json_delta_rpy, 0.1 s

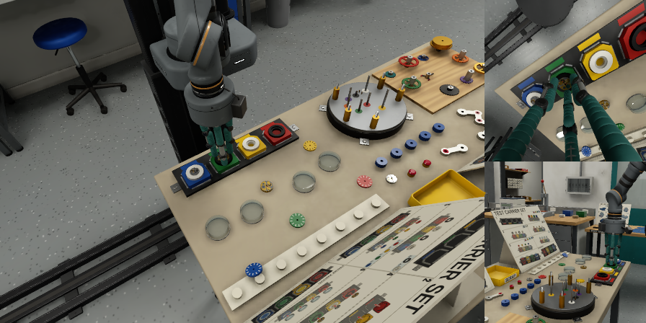R 425 -102 40, 0 1 -100, -18 98 1, 29. Base. Camera 906 -279 616, -58 27 -77, 51 86 -8

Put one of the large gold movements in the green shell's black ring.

{"arm": {"position": {"x": -0.2, "y": -0.4, "z": -0.1}, "grip": 0.30}}
